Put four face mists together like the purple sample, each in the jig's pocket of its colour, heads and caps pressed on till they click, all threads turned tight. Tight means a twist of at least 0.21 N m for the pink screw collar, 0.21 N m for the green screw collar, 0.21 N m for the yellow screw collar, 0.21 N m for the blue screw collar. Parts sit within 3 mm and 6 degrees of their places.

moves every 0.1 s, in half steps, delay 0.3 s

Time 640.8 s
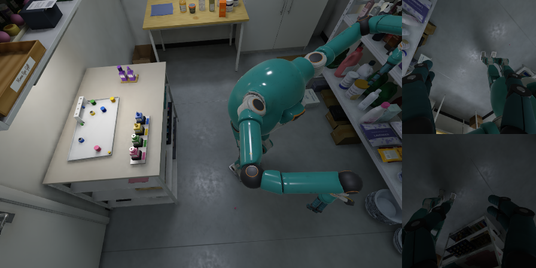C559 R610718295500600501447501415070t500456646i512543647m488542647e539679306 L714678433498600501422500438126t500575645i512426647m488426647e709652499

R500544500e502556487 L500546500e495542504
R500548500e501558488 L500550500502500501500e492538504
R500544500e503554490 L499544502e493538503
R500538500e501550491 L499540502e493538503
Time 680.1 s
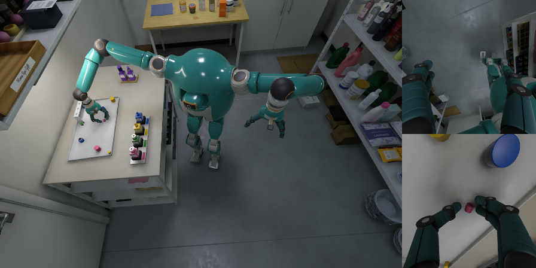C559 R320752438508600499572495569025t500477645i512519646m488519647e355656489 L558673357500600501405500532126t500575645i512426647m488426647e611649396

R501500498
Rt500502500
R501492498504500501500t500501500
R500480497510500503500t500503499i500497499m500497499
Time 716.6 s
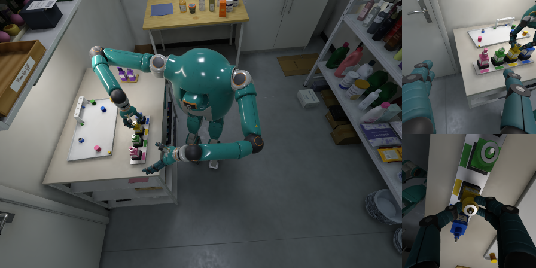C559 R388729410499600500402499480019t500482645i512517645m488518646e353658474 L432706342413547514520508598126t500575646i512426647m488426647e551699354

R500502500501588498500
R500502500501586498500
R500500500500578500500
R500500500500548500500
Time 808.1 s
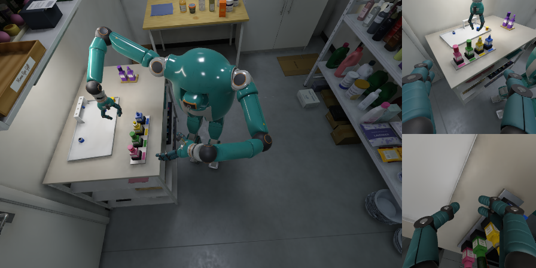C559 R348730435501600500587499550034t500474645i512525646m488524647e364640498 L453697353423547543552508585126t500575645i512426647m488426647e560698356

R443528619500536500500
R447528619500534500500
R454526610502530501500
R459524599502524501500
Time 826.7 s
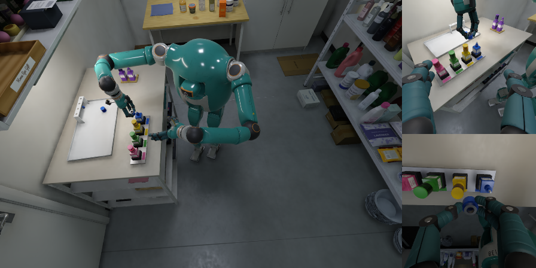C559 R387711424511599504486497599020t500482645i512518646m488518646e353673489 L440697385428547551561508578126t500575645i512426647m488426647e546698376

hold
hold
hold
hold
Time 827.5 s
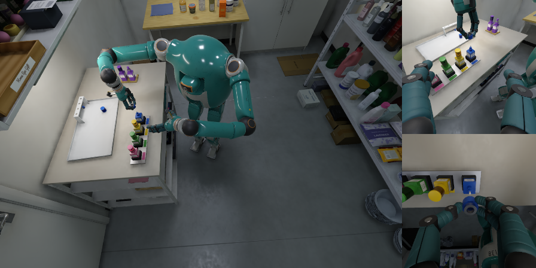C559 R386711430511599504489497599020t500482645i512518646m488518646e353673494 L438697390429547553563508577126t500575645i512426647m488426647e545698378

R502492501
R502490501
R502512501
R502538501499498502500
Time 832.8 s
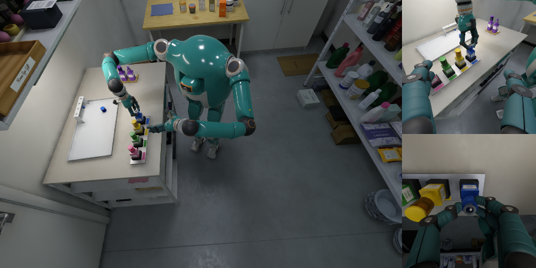C559 R387727430510599504488497599020t500481645i512518646m488518646e353681496 L438697389429547553563508577126t500575645i512426647m488426647e545698378

hold
hold
R499500502
hold
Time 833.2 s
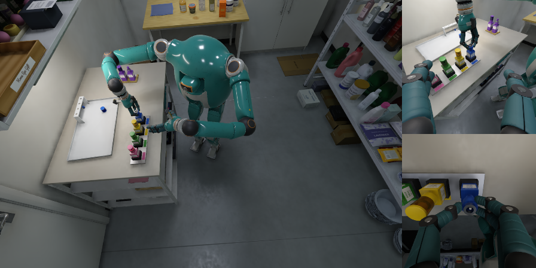C559 R387727431510599504488497599020t500481645i512518646m488518646e353680496 L438697389429547553563508577126t500575645i512426647m488426647e545698378

R500502500
R500506500
R500510500
R500512500
R500512500
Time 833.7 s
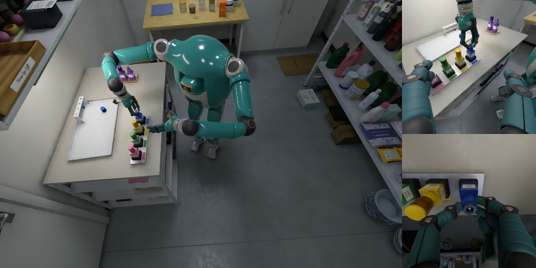C559 R387727431510599504488497599020t500481645i512518646m488518646e353680496 L438697389429547553563508577126t500575645i512426647m488426647e545698378

hold
R500500500
hold
hold
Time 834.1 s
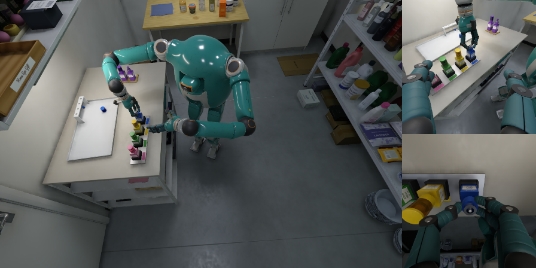C559 R387729431510599504488498599020t500481645i512518646m488518646e353681497 L438697390429547553563508577126t500575645i512426647m488426647e545698378

hold
hold
hold
R502500501499496502500t500511496i500492497m500492497
R502500501498494503500t500499500i500499500m500499500
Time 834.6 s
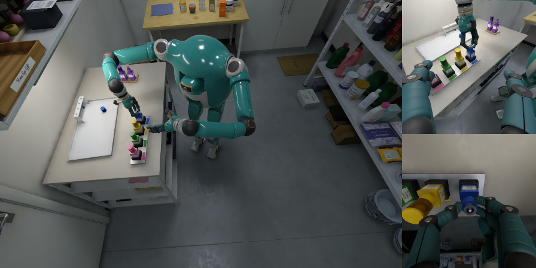C559 R387729431510599504488497599020t500481645i512518646m488518646e353681496 L438697389429547553563508577126t500575645i512426647m488426647e545698378

R502498501497490508500t500499500i500501500m500501500
R502498501496486509500t500498500i500502500m500503500
R503498500496486509500t500497500i500504500m500504500
R500498500496486509500t500494500i500506500m500507500
Rm500505500
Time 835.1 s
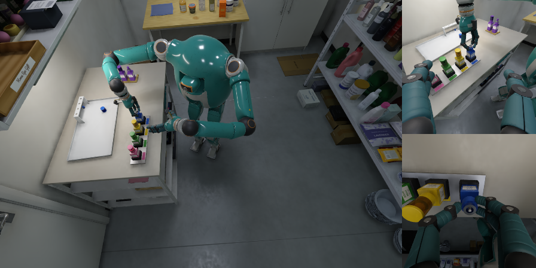C559 R387728431506600502482499598024t500479646i512519647m488519646e353681496 L438697389429547553563508577126t500575645i512426647m488426647e545698378

R500500500
R500500500499500502500i500502500
hold
hold
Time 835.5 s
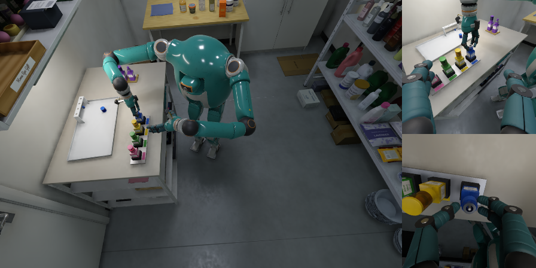C559 R387728431501600500474500597035t500473646i512525647m488525646e353680496 L438697389429547553563508577126t500575645i512426647m488426647e545698378

hold
R498502499
hold
hold
hold
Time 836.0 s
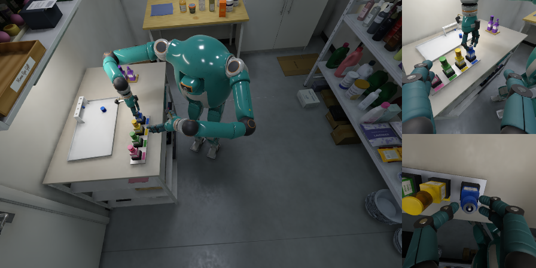C559 R387728431500600500474500597037t500473646i512526647m488526646e353680496 L438697389429547553563508577126t500575645i512426647m488426647e545698378

Rt500506500i500495500m500495500
hold
Rt500506500i500495500m500495500
Rt500506500i500495500m500495500
Rt500506500i500495500m500495500
Rt500500499i500495500m500500501
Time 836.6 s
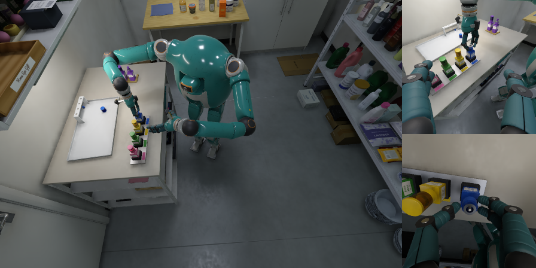C559 R387728431500600500474500597027t500478646i512522647m488521646e353680496 L438697389429547553563508577126t500575645i512426647m488426647e545698378

Rt500506498i500496499m500497499
R500500500t500514494i500491496m500490496
Rt500521491i500487494m500485494
Rt500519492
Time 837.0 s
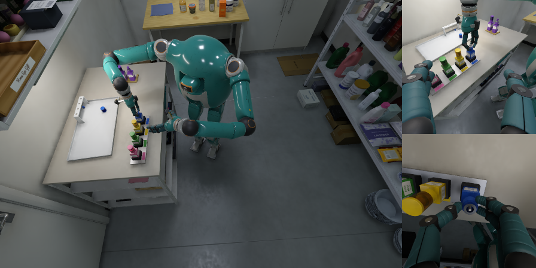C559 R387728431500600500474500597023t500479646i512519647m488520647e353680496 L438697389429547553563508577126t500575645i512426647m488426647e545698378

Rt500519492i500486495
Rm500486495
Rt500519492i500485495m500485495
hold
Rt500520491
Rm500484494
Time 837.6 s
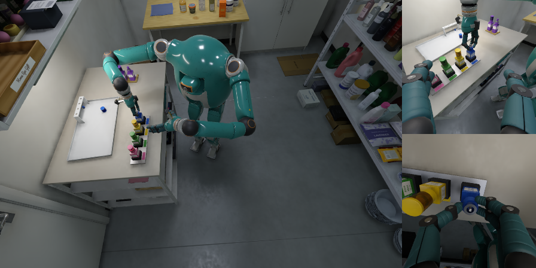C559 R387728431500600500474500597020t500482645i512519646m488519646e353680496 L438697389429547553563508577126t500575645i512426647m488426647e545698378

Rt500521491i500484494
R500498500
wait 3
R500500500500508500500t500529485i500477490m500477490
R500500500500522500500t500531483i500475489m500475489
R500502500500542500500
R498502499500560500500m500474489
R498502499501572498500
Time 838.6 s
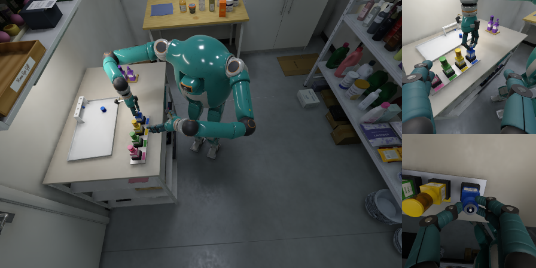C559 R387728431500600500486500599019t500483645i512518646m488519646e353680496 L438697389429547553563508577126t500575645i512426647m488426647e545698378

R499502502501582498500
R499502502500586500500
R499504502502586501500
R500504500503586500500
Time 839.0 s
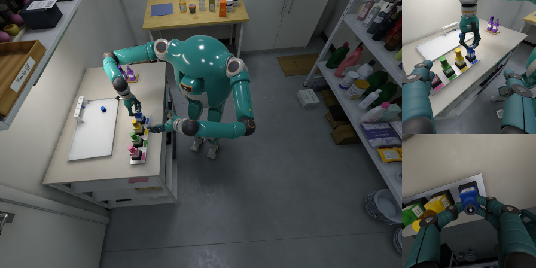C559 R386728431500600500534500594019t500483645i512518646m488519646e353681496 L438697389429547553563508577126t500575645i512426647m488426647e545698378

R500502500501588498500
R500502500500588500500
R499502502500586500500
R500502500500586500500
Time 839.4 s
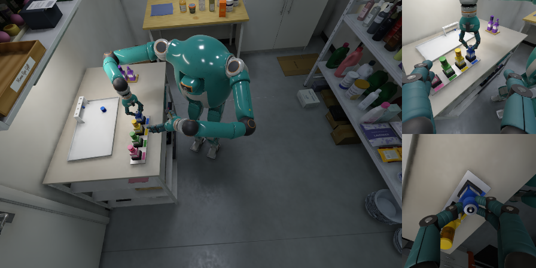C559 R386729431500600500588500547019t500483645i512518646m488519646e353681496 L438697389429547553563508577126t500575645i512426647m488426647e545698378

R500502500501588498500
R500502500501588498500
R500502500502588501500
R500502500502588501500
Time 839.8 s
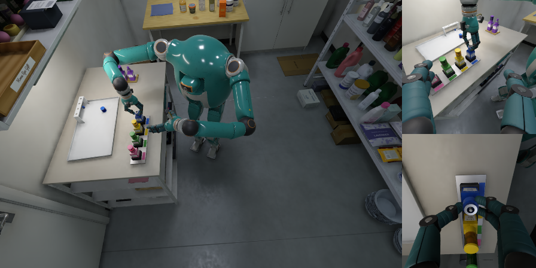C559 R386729431500600500600500492019t500483645i512518646m488519646e353681497 L438697390429547553563508577126t500575645i512426647m488426647e545698378

R500502500501588498500
R500502500501588498500
R500502500502588501500
R501500498502586501500
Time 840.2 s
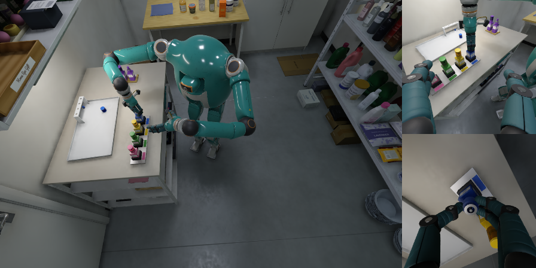C559 R386729431500600500574500433019t500483645i512518646m488519646e353681497 L438697389429547553563508577126t500575645i512426647m488426647e545698378

R501502498500588500500
R500502500500588500500
R500502500501588498500
R500502500501586498500
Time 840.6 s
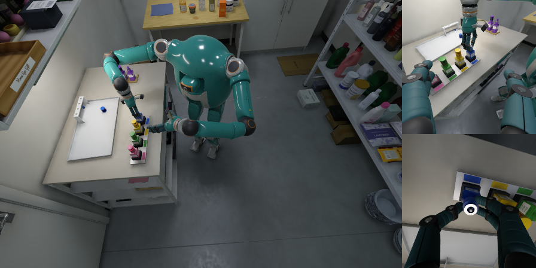C559 R387729431500600500518500402019t500483645i512518646m488519646e353681497 L438697389429547553563508577126t500575645i512426647m488426647e545698378

R500502500501588498500
R500502500502588501500
R498502499502586501500
R500502497501588498500
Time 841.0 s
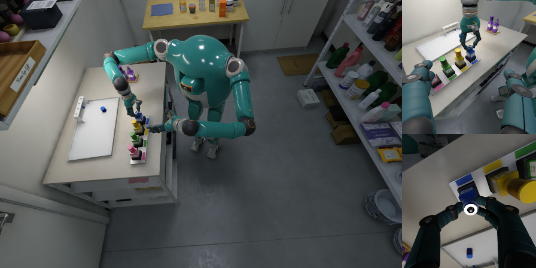C559 R387729431500600500446500416019t500483645i512518646m488519646e353682497 L438697389429547553563508577126t500575645i512426647m488426647e545698378

R500502497501588498500
R501502498500586500500
R500502500500586500500
R500502500501588498500
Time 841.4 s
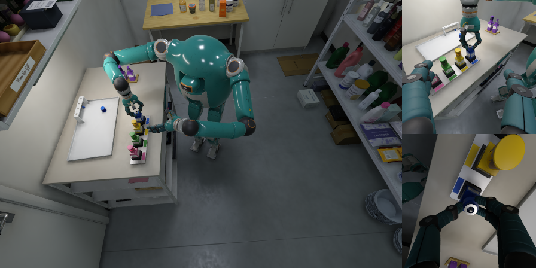C559 R387729431500600500406500466019t500483645i512518646m488519646e353682496 L438697389429547553563508577126t500575645i512426647m488426647e545698378

R498502499503588500500
R498502499503586500500
R500502500500586500500
R500502500500582500500t500530484i500474488m500474488
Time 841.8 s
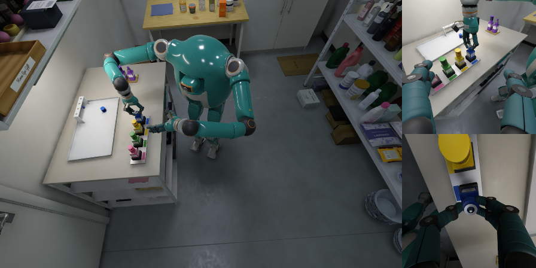C559 R387729431500600500403500523019t500483645i512518646m488519646e353682496 L438697389429547553563508577126t500575645i512426647m488426647e545698378

R500502500500550500500
R500502500501518498500
hold
R500502500500500500500
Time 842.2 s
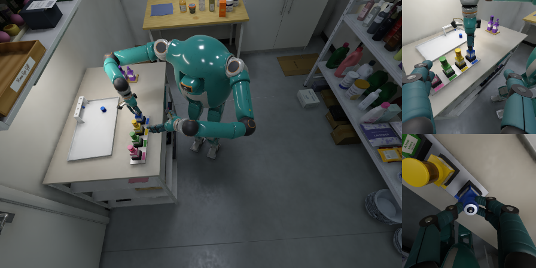C559 R387729431500600500428500569019t500483645i512518646m488519646e353682496 L438697389429547553563508577126t500575645i512426647m488426647e545698378

R500500500t500523489i500480492m500480492
R500500500500492500500t500508497i500493498m500493498
R500500500500480500500t500499500i500501500m500501500
R500500500500462500500t500498500i500502500m500502500
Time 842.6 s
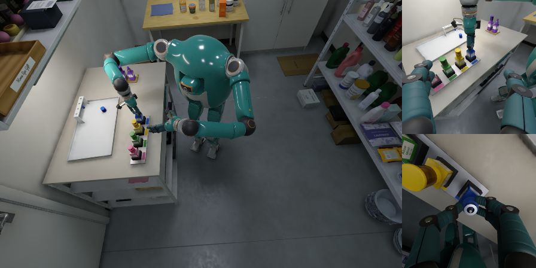C559 R387729431500600500429500570019t500482645i512518646m488519646e353683496 L438697389429547553563508577126t500575645i512426647m488426647e545698378

R500500500497442500500t500498500i500503500m500503500
R499500502497420500500t500497500i500504500m500504500
R499500502500404500500t500495500i500505500m500505500
R500500503500396500500t500495500
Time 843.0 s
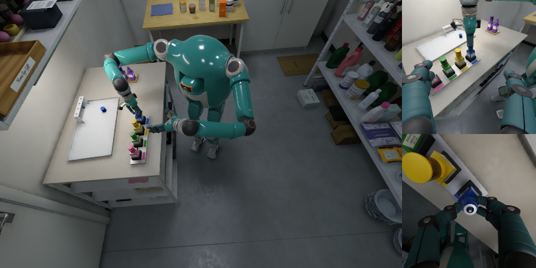C559 R387729431500600500412500548025t500479645i512521646m488521646e353683496 L438697389429547553563508577126t500575645i512426647m488426647e545698378

R502500501497394500500t500497500i500502500m500502500
R500500500497394500500
R499500502500394500500
R499500502500394500500
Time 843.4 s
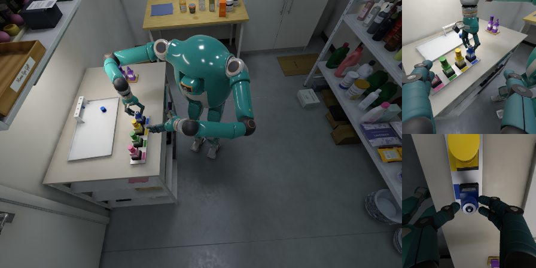C559 R387729431500600500403500475035t500474645i512525646m488526646e353683496 L438697389429547553563508577126t500575645i512426647m488426647e545698378

R498500499497396500500
R498500499497394500500
R499500502499394502500
R499500502500396500500e500494500
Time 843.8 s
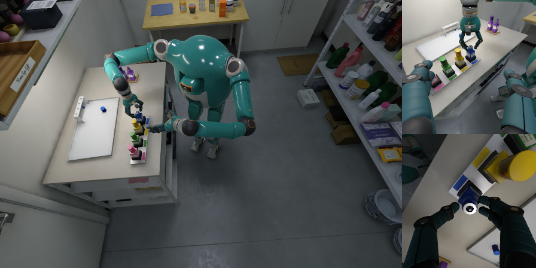C559 R387729431500600500449500414035t500474645i512525646m488526646e353683497 L438697389429547553563508577126t500575645i512426647m488426647e545698378

R498500499500396500500
R498500499499394502500
R500502500499394502500
R500500500498396499500
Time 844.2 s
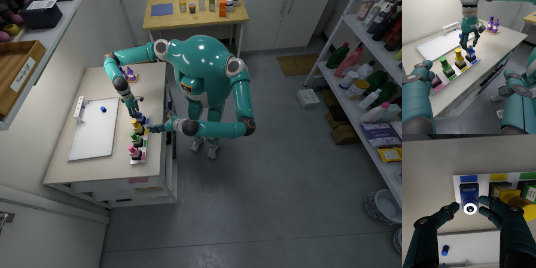C559 R386729431500600500526500403035t500474645i512525646m488526646e353683497 L438697389429547553563508577126t500575645i512426647m488426647e545698378

R498500499498396499500
R498500499499394502500
R501500498499394502500
R501500498499394502500
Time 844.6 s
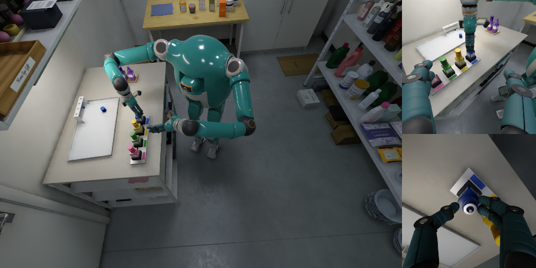C559 R386729431500600500591500459035t500474645i512525646m488526646e353683497 L438697389429547553563508577126t500575645i512426647m488426647e545698378

R500500497500394500500
R501500498500394500500
R501500498498394499500
R500500500497396500500e498492503
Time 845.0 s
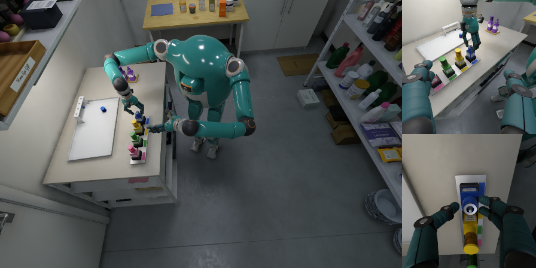C559 R386729431500600500593500537035t500474645i512525646m488526646e353684496 L438697389429547553563508577126t500575645i512426647m488426647e545698378

R500500500497396500500
R500500500499396502500
R501498498499394502500
R503500500500394500500
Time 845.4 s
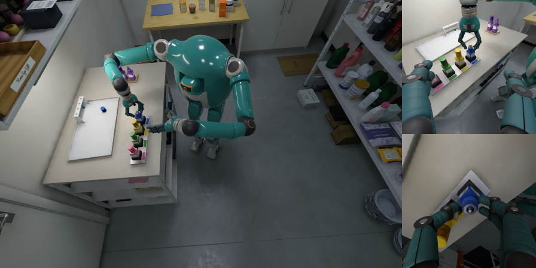C559 R386729431500600500539500592035t500474645i512525646m488526646e353683496 L438697389429547553563508577126t500575645i512426647m488426647e545698377

R502500501498402499500
R500500500498438499500
hold
hold
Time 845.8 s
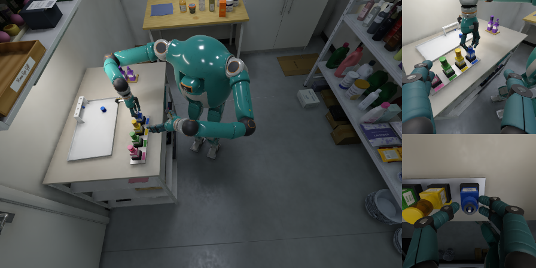C559 R387729431500600500468500595035t500474645i512525646m488526646e353683496 L438697389429547553563508577126t500575645i512426647m488426647e545698377

hold
R500500500500516500500t500505500i500495500m500495500
R500500500500534500500
R500502500502552501500t500505500
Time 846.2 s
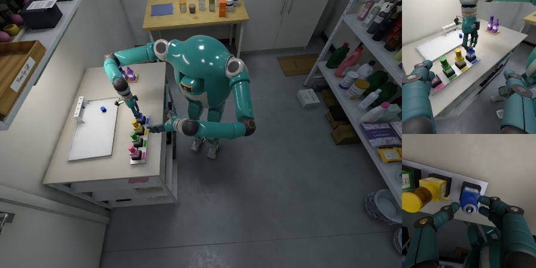C559 R387729431500600500464500593035t500474645i512525646m488526646e353683496 L438697389429547553563508577126t500575645i512426647m488426647e545698377

R499502502502568501500t500505500i500495500m500495500
R499500502500586500500t500505500
R499500502501596498500t500501500i500499500m500499500
R498500499501602498500t500512495i500492497m500491497
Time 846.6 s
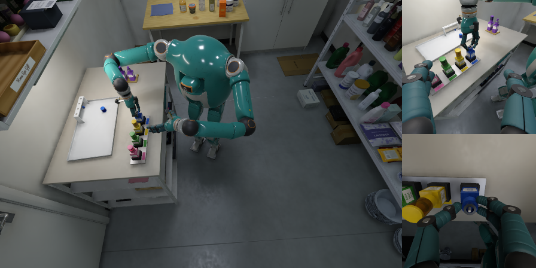C559 R387729431500600500500500600025t500479646i512520646m488521647e353683496 L438697389429547553563508577126t500575645i512426647m488426647e545698377

R498500499503604500500t500524488i500482493m500482493
R500500500502604501500t500532482i500476489m500475489
R500500500500604500500t500530484e500492503
R499500502500602500500i500476489m500474489
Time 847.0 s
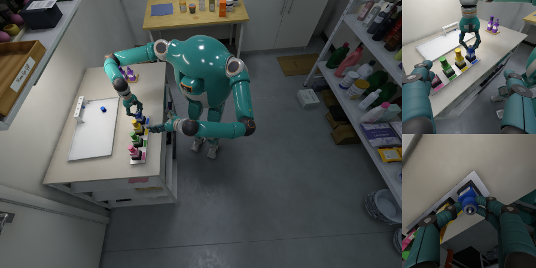C559 R386729431500600500568500573020t500482645i512518646m488519646e353684496 L438697389429547553563508577126t500575645i512426647m488426647e545698377

R499498502500604500500
R499502502503604500500
R500500500503604500500
R500500500500604500500
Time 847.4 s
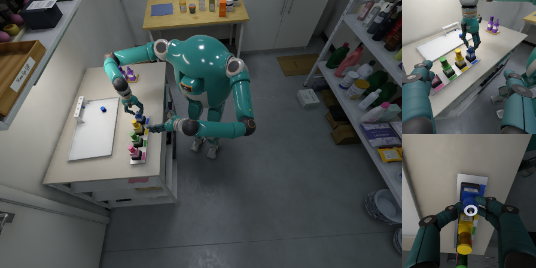C559 R386729431500600500600500504019t500483644i512518646m488519646e353683497 L438697389429547553563508577126t500575645i512426647m488426647e545698378

R500500503500606500500
R500500503503604500500
R502500501503604500500
R500500500502602501500
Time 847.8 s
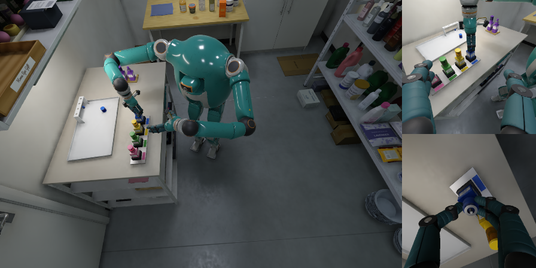C559 R386729431500600500567500425019t500483644i512518646m488519646e353683497 L438697389429547553563508577126t500575645i512426647m488426647e545698378

R500500500500602500500
R502500501501604498500
R502500501501606498500e500494500
R501500498503604500500
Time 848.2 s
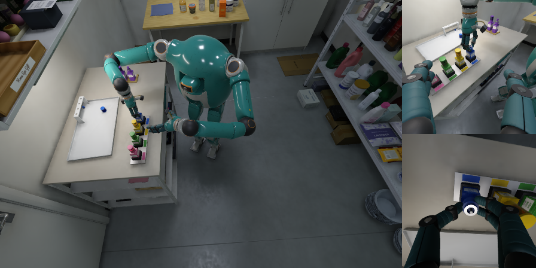C559 R386730431500600499496499400019t500483644i512518646m488519646e353684497 L438697389429547553563508577126t500575645i512426647m488426647e545698378

R501500498503602500500
R503500500501604498500
R502500501500604500500
R500500500502604501500
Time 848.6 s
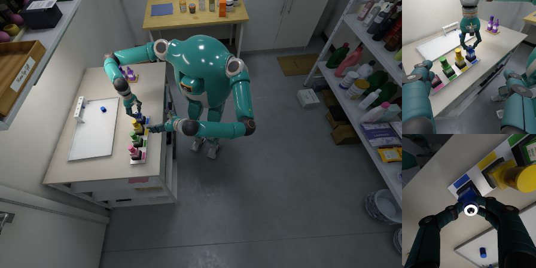C559 R387730431500600500427500432019t500483644i512518646m488519646e353683496 L438697389429547553563508577126t500575645i512426647m488426647e545698378

R501500498503604500500
R501500498501604498500
R501500498501604498500
R500500500501604498500
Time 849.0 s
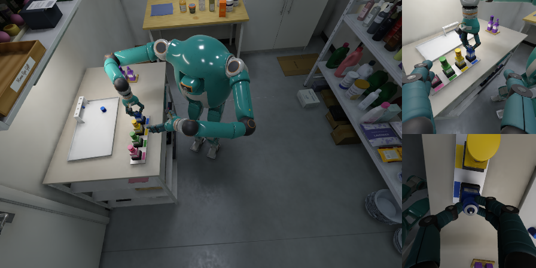C559 R387730431500600500400500503019t500483644i512518646m488519646e353684496 L438697389429547553563508577126t500575645i512426647m488426647e545698378

R498500499500596500500
R498498499500562500500
hold
R501500498
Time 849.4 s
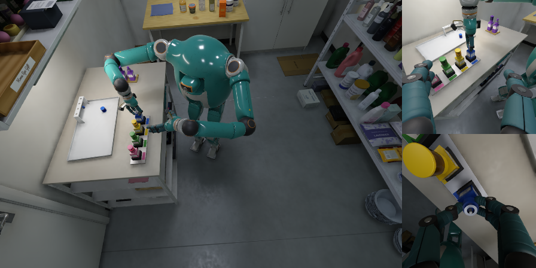C559 R387730431500600500426500568019t500483644i512518646m488519646e353684496 L438697389429547553563508577126t500575645i512426647m488426647e545698378

hold
hold
hold
R500498500500492500500t500515494i500487496m500486495
R500498500500482500500t500499500i500499500m500499500
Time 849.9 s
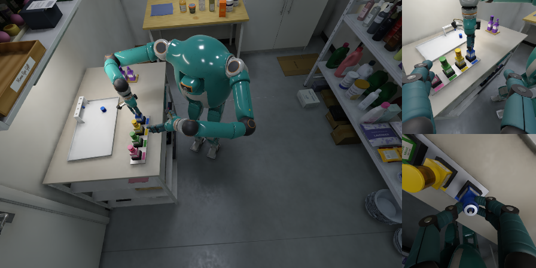C559 R387730431500600500429500571019t500483644i512518646m488519646e353684496 L438697389429547553563508577126t500575645i512426647m488426647e545698378

R502500501498464499500t500499500i500501500m500501500
R502500501498442499500t500498500i500503500m500503500e499492504
R500500500500420500500t500498500i500504500m500504500
R499500502499404502500t500497500m500504500
